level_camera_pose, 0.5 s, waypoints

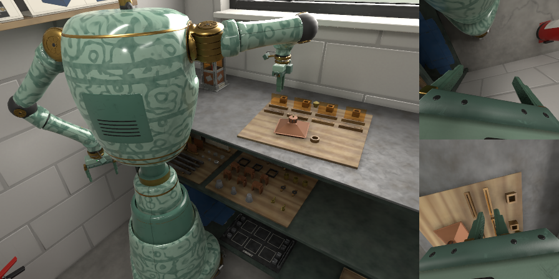R 296 524 1225, 0 100 0, 52 0 85, 22. L -559 851 1049, -1 100 1, -91 0 -42, 110. Base. Camera 1497, -3 54 84, 100 6 0
R574631556500600500552500585022 L360713512499600501409500458110 B500500500

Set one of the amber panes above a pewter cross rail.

R574640556500600500552500585025
